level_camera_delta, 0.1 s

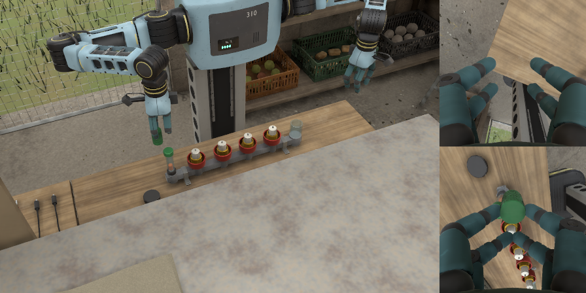R -187 791 869, -1 100 -1, -12 1 99, 24, tips 18 -20 130, 19 20 131, -19 7 126, -19 -7 126. L 422 832 1118, 0 100 0, -67 0 -74, 39, tips 19 28 131, 19 -27 131, -19 -27 131, -19 27 131. Base. Camera 1783, -2 70 71, 100 3 0

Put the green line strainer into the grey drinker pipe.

R577491514501500499485t500512496i500482493m500497499r500502499 L500500500500500500499i500500500m500500500r500500500 B500500500
